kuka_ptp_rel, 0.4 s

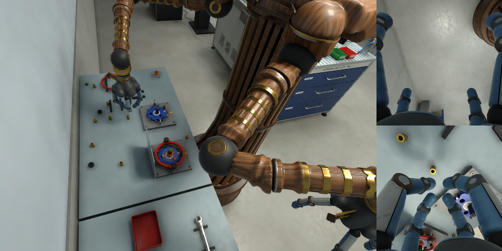R joints 51 88 -111 117 79 -73 -95, 577 -211 952, -1 0 -100, -96 29 1, 26, tips 0 -23 178, 23 0 178, 0 23 179, -23 0 179. L joints 16 75 82 127 -82 -106 -20, 212 687 1111, 0 0 -100, 50 -87 0, 195, tips 0 110 179, 110 0 179, 0 -110 179, -110 0 179. Torso joints 424. Base. Camera 744 600 1763, -37 -53 -77, -87 48 9

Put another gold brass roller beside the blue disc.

R: PTP_REL {A1 -0.88, A2 -0.89, A3 -0.41, A4 -3.16, A5 -0.06, A6 0.62, A7 -2.02}
R: GRIP(26.2)
L: PTP_REL {A1 0.02, A2 -0.05, A3 0.10, A4 0.01, A5 0.11, A6 0.04, A7 -0.03}
SET_torso({t1 0.9})
